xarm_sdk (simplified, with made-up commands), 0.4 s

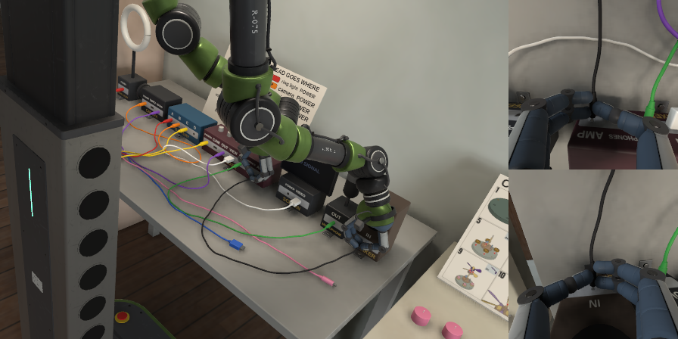R 430 -442 34, 4 8 -100, -5 100 8, 0, tips 0 -9 128, 12 9 131, -12 9 131. L 429 -72 33, -5 -7 -100, 6 100 -7, 0, tips 0 8 127, 12 -9 131, -12 -9 131. Base. Camera -512 -755 742, 70 51 -50, 66 -73 18
right.set_servo_cartesian([429.6, -442.3, 33.5, 175.7, 2.3, -177.3])
right.set_gripper_position(2)
right.move_thumb(0.0, -8.6, 128.0)
right.move_index(11.5, 8.9, 130.8)
right.move_middle(-11.5, 8.7, 130.6)
left.set_servo_cartesian([429.2, -72.2, 33.4, -175.9, -2.4, 176.6])
left.set_gripper_position(0)
left.move_thumb(0.0, 7.6, 126.8)
left.move_index(11.5, -9.2, 131.1)
left.move_middle(-11.5, -9.3, 130.9)
base.move(0.0, 0.0, 0.0)

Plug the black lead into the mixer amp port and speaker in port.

right.set_servo_cartesian([435.9, -442.9, 34.6, 175.8, 2.4, -177.3])
right.set_gripper_position(0)
right.move_thumb(0.0, 1.7, 123.5)
right.move_index(11.5, -7.1, 117.8)
right.move_middle(-11.5, -7.2, 117.6)
left.set_servo_cartesian([435.8, -72.9, 34.5, -175.8, -2.3, 176.6])
left.move_thumb(0.0, -6.4, 116.8)
left.move_index(11.5, 5.6, 121.2)
left.move_middle(-11.5, 4.7, 121.9)
base.move(-0.1, 0.0, 0.0)
